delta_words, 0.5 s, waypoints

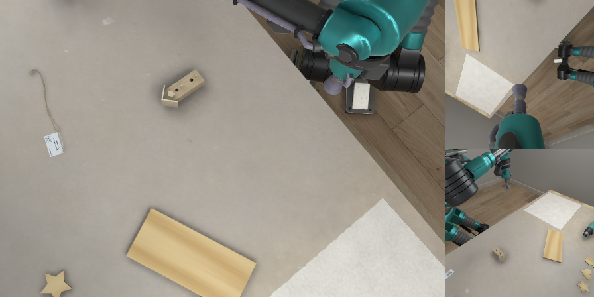R 142 644 214, -9 99 -15, 6 15 99, 40. Camera 893, 0 98 20, 100 0 0

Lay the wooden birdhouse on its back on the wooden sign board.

R left 54 down 37 away 12 tipnear 27 cw 4 tipright 16
